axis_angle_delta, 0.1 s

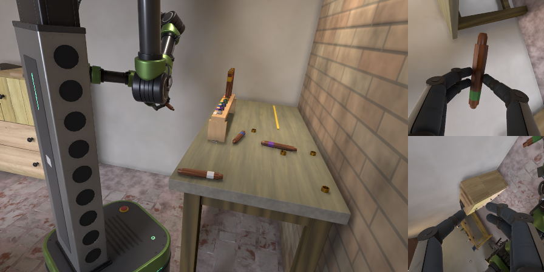R 340 187 1132, 4 84 -54, -22 -52 -83, 36, tips 0 -27 146, 12 26 147, -12 26 146. L 457 187 799, 89 23 -39, -44 25 -86, 15, tips 0 18 145, 12 -14 145, -12 -14 145. Base. Camera -362 -863 1181, 68 61 -39, 69 -72 8

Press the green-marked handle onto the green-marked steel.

right position: 0.0 0.0 0.0; gripper: 3.6; thumb: 0.0 0.0 0.0; index: 0.0 0.0 -0.1; middle: 0.0 0.1 0.0
left position: 1.6 -3.1 2.8; rotation: 0.66 -0.37 -0.66 12.9; gripper: 0.0; thumb: 0.0 -2.0 -0.8; index: 0.0 1.7 -0.8; middle: 0.0 1.6 -0.7
base: 0.0 0.0 0.0
